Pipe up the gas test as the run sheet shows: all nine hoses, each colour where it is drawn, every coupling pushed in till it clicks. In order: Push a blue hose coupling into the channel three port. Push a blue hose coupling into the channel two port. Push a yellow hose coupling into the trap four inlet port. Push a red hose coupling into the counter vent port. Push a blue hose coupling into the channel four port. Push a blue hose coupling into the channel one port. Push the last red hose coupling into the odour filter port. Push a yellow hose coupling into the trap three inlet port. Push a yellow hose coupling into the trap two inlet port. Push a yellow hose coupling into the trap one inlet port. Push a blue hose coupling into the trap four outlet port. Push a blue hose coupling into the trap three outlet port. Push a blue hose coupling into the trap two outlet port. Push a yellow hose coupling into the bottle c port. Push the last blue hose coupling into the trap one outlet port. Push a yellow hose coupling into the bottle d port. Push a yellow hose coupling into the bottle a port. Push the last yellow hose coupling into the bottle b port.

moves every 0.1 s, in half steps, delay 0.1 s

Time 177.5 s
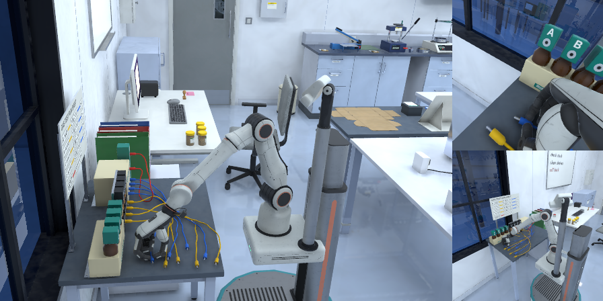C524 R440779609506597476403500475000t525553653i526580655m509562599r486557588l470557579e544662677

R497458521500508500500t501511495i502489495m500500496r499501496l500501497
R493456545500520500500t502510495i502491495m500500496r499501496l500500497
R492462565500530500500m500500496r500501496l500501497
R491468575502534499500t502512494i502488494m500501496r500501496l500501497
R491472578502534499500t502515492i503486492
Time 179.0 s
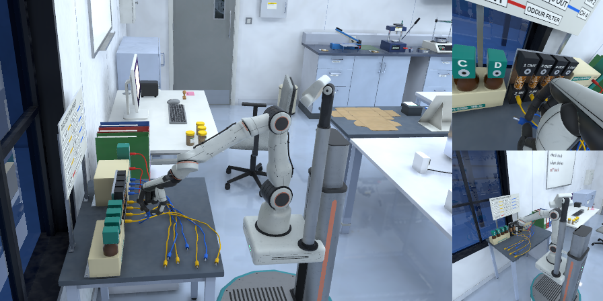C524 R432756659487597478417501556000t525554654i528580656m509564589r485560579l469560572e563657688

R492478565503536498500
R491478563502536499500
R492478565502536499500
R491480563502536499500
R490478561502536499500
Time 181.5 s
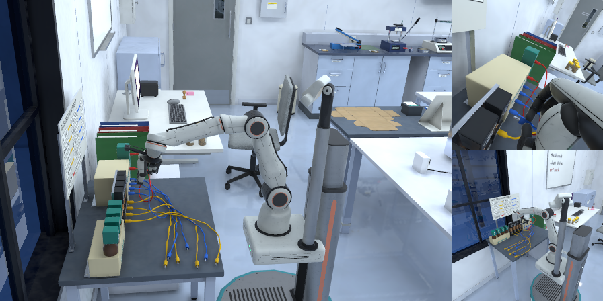C524 R413742701475597496487501599000t526553654i526580656m509564588r486562579l468560572e540662686

R482496498
R486498500t502510494i502491495m500500501
R486498500499500503500t502512494i502489495
R487498499
R487498499
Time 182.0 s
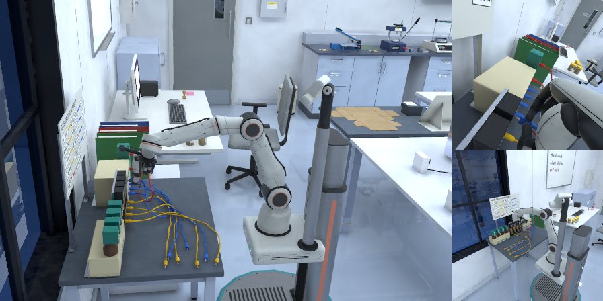C524 R408742701475597496487500599000t526553654i526580656m509564589r486562579l468560572e535664685

Rt502513494i502488494
Rt503515493i503486493
Rt503517491i503484491
Rt504519490i504482490
R497498499500500500500t504523487i504479487
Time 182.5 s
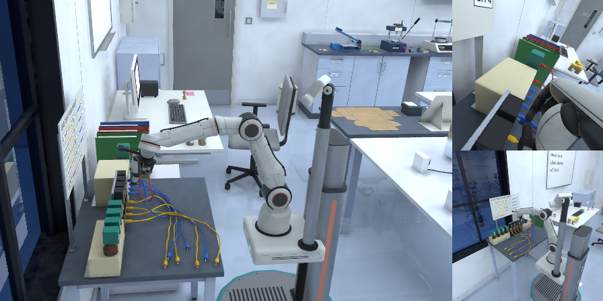C524 R407742701474597496487500599000t525553654i526580656m509564589r486562579l468560572e534664685

R493498497500508500500
R488498496500516500500
R486498497500516500500i503478487
R483498496500514500500
R480500499500510500500
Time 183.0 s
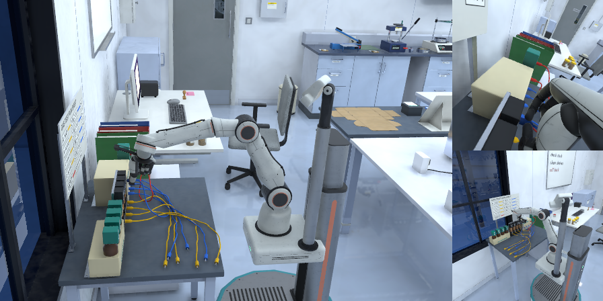C524 R406741700474597498496501600000t524554654i527580657m509564589r486562579l468560572e530666684

R477500498t505521488
R480500499
R478500500
R480500499
R484500498502500499500
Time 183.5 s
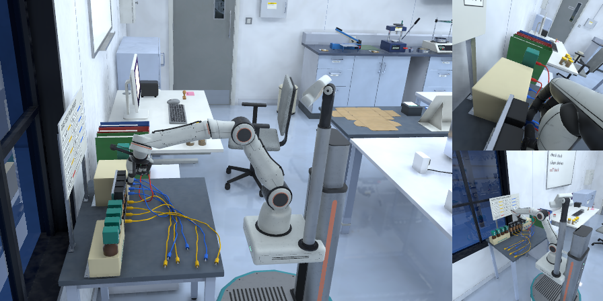C524 R403741700474597499501501600000t518555653i526580657m509564589r486562579l468560572e526669683

hold
hold
R493500500t507516492i503482490
R497500499t502505498i501494497
R500498500t500499500i500501500
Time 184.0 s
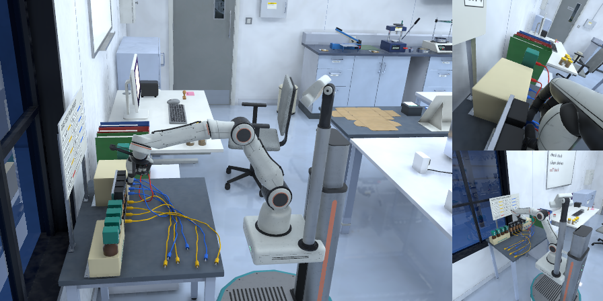C524 R403741700474597500501500600000t518555653i526580657m509564589r486562579l468560572e526669683

R503498501t500499500
R506496501t500498500i500502500
R510490501t500497500i500502500
R519474500500498500500t501495500i499504499m500499503r500499502l500499502
R530464495500494500500t504496500m500499508l501496504
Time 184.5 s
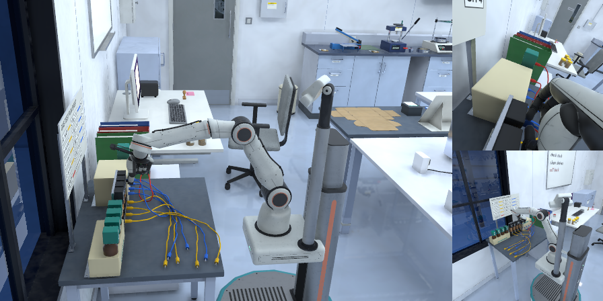C524 R404740700474597500500500600001t518551653i526584657m509564589r486562579l468559572e527668683

R541478483497482499500t505497501m500499508r500497508l501499505
R547502469497472499500t504499501m499500509r500498505l502497506
R551516465499466498500m500500503r500498509l501499507
R550520463499464498500t501500500i500499500m500500503r500499507
R549522461497462499500t501500500m500500503r500498504l500501504
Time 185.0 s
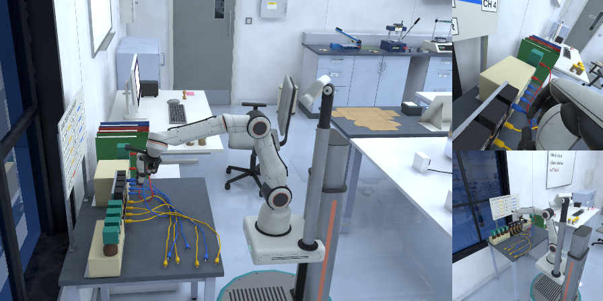C524 R414738694475597494481501598006t523548654i525587657m509562600r486558588l470555580e542661685

R550520460497462499500r500500502l501500502
R549520461497464499500m500500503
R549520461497464499500m500500503r500500501
R547522462497464499500l500500501
R547522462496464498500
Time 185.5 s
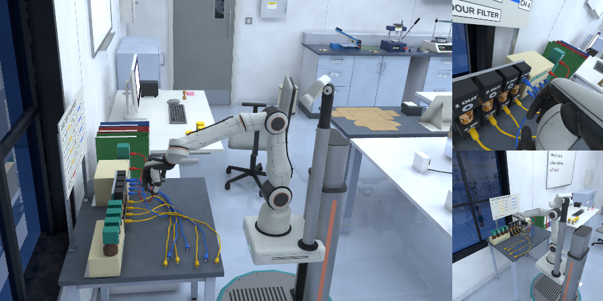C524 R429745681480597484445502584005t524548654i525586657m509562604r486557593l470556584e560657688

R548522460496462498500
R546520461499462498500
R546522461499462498500
R546522461496464498500
R547522462496464498500
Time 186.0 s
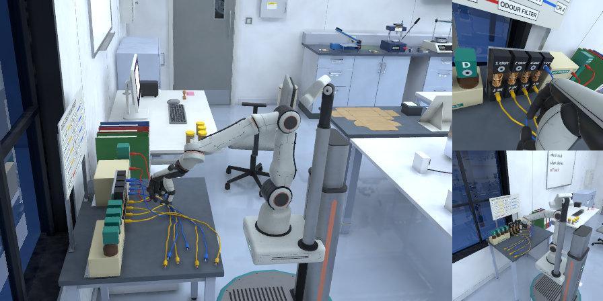C524 R442752669489597478420504559005t524548654i525586657m509562605r486557594l470556585e573656691

R547520462498464497500
R546522461498462497500
R543522460498462497500
R545522459498464497500
R545522459498464497500
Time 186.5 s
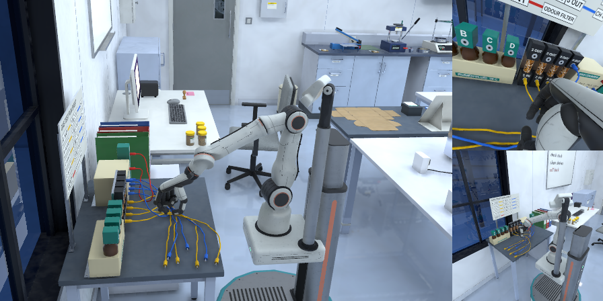C524 R455758658499597475404506528005t524548654i525586657m509562605r486557594l470556585e581657694

R545522459496462498500
R545522459496462498500
R545522459498464497500
R542520461498466497500
R533514469499472498500
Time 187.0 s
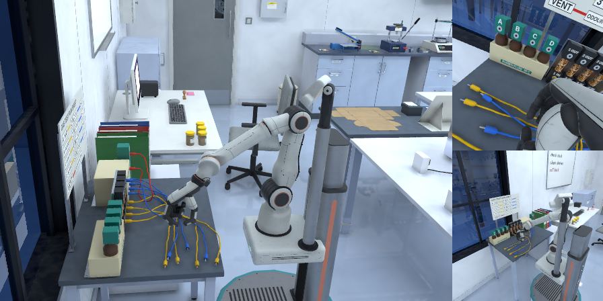C524 R467765646509597477400508494005t524548654i525586657m509562605r486557594l470556585e584658695

R520508480497482499500
R512504490496490498500
hold
R500498500499500498500
hold
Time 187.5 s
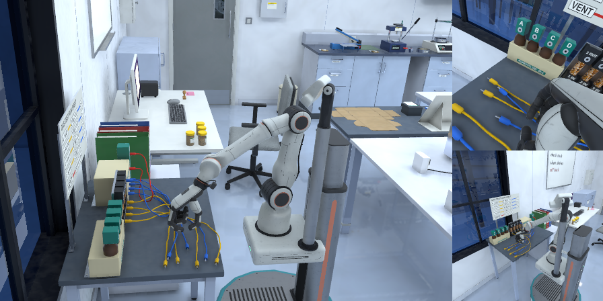C524 R472767643512597478402508482005t524548654i525586657m509562605r486557594l470556585e584658695

hold
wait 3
R500502500
hold
hold
hold
